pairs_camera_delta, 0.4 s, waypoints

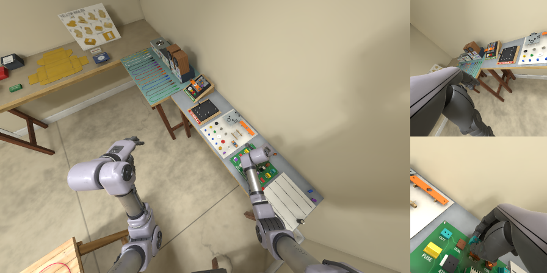R 351 102 878, 5 41 91, 80 -56 21, 9, tips 15 35 124, 22 59 126, 5 59 125, -12 43 56, -28 40 51. L -290 81 579, -7 38 92, -5 92 -38, 96, tips 15 12 123, 26 -105 124, 5 -106 125, -16 -106 122, -40 -102 103. Base. Head -6 64. Camera 930, 0 -43 -90

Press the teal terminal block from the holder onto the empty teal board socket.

R: position x=-21 y=-38 z=+42 rotation rx=+0.5 ry=+0.2 rz=-0.7 grip=-9 thumb thumb_x=+2 thumb_y=+16 thumb_z=-6 index index_x=-1 index_y=-9 index_z=-3 middle middle_x=+0 middle_y=-9 middle_z=-4 ring ring_x=+0 ring_y=-1 ring_z=+0 little little_x=+0 little_y=+0 little_z=+0 | L: position x=+0 y=+0 z=+0 rotation rx=-0.1 ry=+0.1 rz=+0.0 thumb thumb_x=+0 thumb_y=+0 thumb_z=+0 little little_x=+0 little_y=+0 little_z=+0 | base forward=+0 left=+0 turn_left=+0.0
